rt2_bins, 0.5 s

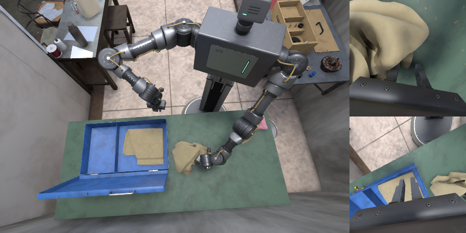R 363 -323 252, 0 0 -100, -21 98 0, 16. L 559 76 18, 0 0 -100, 25 97 0, 38. Base. Camera 717 -35 1333, -30 -15 -94, -36 93 -3

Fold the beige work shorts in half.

0 128 128 128 128 128 128 219 128 128 128 128 128 128 166 128 128 128
